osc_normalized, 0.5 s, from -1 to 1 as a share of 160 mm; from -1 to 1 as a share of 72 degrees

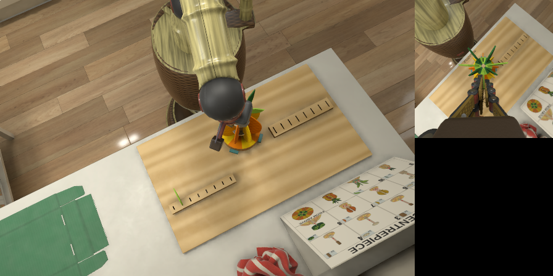R 456 78 254, -24 12 -96, 44 90 0, 2. Camera 780 29 1028, -34 -4 -94, 12 99 -8

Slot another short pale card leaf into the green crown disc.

[0.007, 0.002, -0.092, 0.000, 0.000, 0.000, 1.00]
